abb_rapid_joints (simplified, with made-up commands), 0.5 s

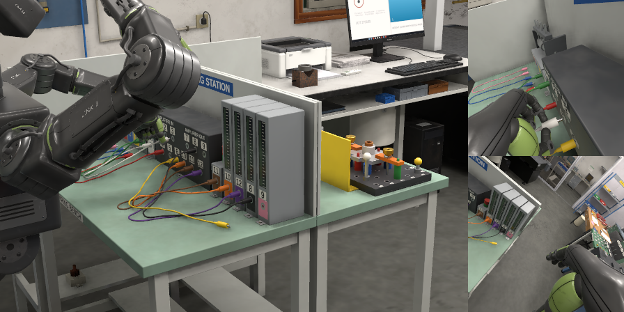R joints 142 49 -77 120 111 -105 75, 302 -165 440, 0 0 -100, 100 0 0, 96, tips 15 -12 123, 21 106 124, 4 106 125, -13 107 122, -28 104 102. L joints 99 52 -118 78 -126 73 -45, 604 480 96, 40 2 -92, 0 -100 -2, 2, tips 16 -35 106, 18 -58 108, 7 -45 62, -10 -42 56, -22 -41 51. Torso joints 379. Base. Camera -258 -1347 710, 50 81 -31, 85 -53 -3
T_ROB_R: MoveAbsJ [141.8,49.4,-77.3,120.4,111.0,-105.3,74.9], v10, fine, tool0;
T_ROB_R: g_MoveTo 96.0;
T_ROB_R: Set_thumb [15.0,-12.0,123.1];
T_ROB_R: Set_index [21.1,105.6,124.2];
T_ROB_R: Set_middle [4.0,106.3,125.3];
T_ROB_R: Set_ring [-12.5,106.7,121.6];
T_ROB_R: Set_little [-28.1,104.4,102.2];
T_ROB_L: MoveAbsJ [98.6,52.1,-117.5,77.6,-126.3,73.4,-44.6], v10, fine, tool0;
T_ROB_L: g_MoveTo 1.8;
T_ROB_L: Set_thumb [15.5,-34.6,105.7];
T_ROB_L: Set_index [18.4,-57.8,108.0];
T_ROB_L: Set_middle [6.7,-45.1,62.5];
T_ROB_L: Set_ring [-9.8,-42.1,56.0];
T_ROB_L: Set_little [-21.6,-41.3,51.2];
Set_torso [379.5];
Set_base [0.0,0.0,0.0];

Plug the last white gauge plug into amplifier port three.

T_ROB_L: MoveAbsJ [97.5,45.8,-116.5,66.5,-119.1,76.4,-53.7], v100, fine, tool0;
T_ROB_L: g_MoveTo 0.3;
T_ROB_L: Set_thumb [16.4,-39.8,103.0];
T_ROB_L: Set_index [20.2,-50.5,104.0];
T_ROB_L: Set_middle [6.7,-44.6,62.9];
T_ROB_L: Set_ring [-9.9,-42.0,56.1];
T_ROB_L: Set_little [-21.1,-41.1,51.4];
Set_base [0.1,0.0,0.0];
